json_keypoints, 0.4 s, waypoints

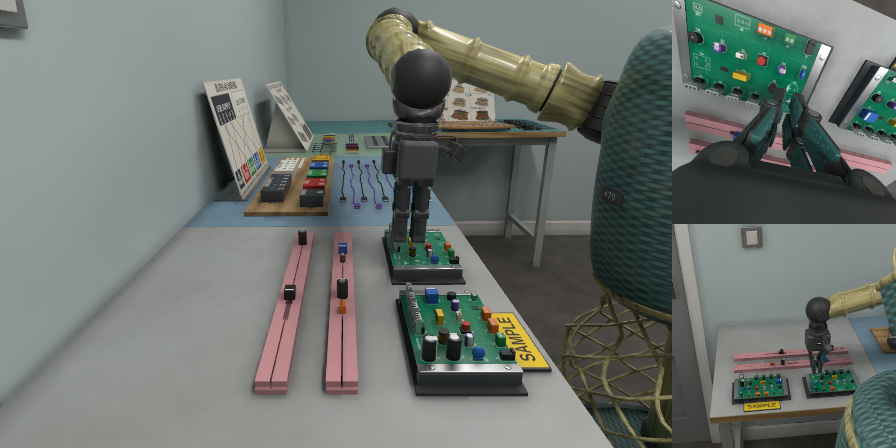R 579 74 76, 4 -1 -100, 6 100 0, 9. Camera 729 772 327, -5 -95 -32, -100 5 -1
{"arm": {"points": [574.3, 74.7, 196.0, 577.9, 59.8, 76.2, 579.6, 88.3, 76.1]}}

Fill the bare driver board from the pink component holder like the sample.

{"arm": {"points": [647.2, 20.9, 191.1, 669.5, -3.1, 73.4, 672.3, 42.8, 73.6]}}
